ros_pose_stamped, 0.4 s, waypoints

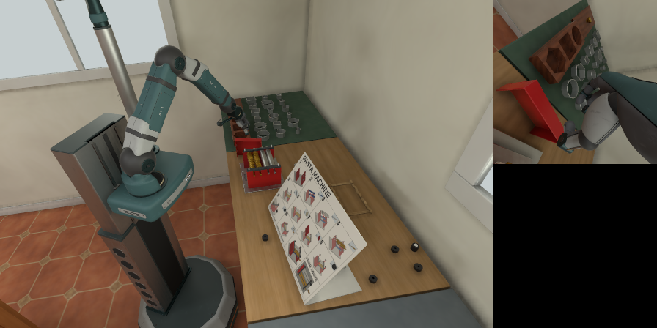R 246 561 147, 45 4 -89, -29 95 -11, 23, tips 17 21 106, 17 73 108, 6 44 74. Base. Camera 670 -530 865, -30 72 -62, 94 33 -8
pose: {position: {x: 0.2456, y: 0.5609, z: 0.1472}, orientation: {x: -0.157, y: 0.960, z: -0.018, w: 0.233}}
gripper: {position: 0.0228}
thumb: {thumb_x: 0.0167, thumb_y: 0.0205, thumb_z: 0.1062}
index: {index_x: 0.0170, index_y: 0.0730, index_z: 0.1080}
middle: {middle_x: 0.0065, middle_y: 0.0436, middle_z: 0.0739}
base: {forward: 0.0000, left: 0.0000, turn_left: 0.000}

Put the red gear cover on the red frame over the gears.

pose: {position: {x: 0.2491, y: 0.5474, z: 0.0977}, orientation: {x: -0.114, y: 0.973, z: -0.031, w: 0.199}}
thumb: {thumb_x: 0.0167, thumb_y: 0.0204, thumb_z: 0.1062}
index: {index_x: 0.0171, index_y: 0.0730, index_z: 0.1079}
middle: {middle_x: 0.0065, middle_y: 0.0436, middle_z: 0.0735}
base: {forward: -0.0002, left: 0.0000, turn_left: 0.000}
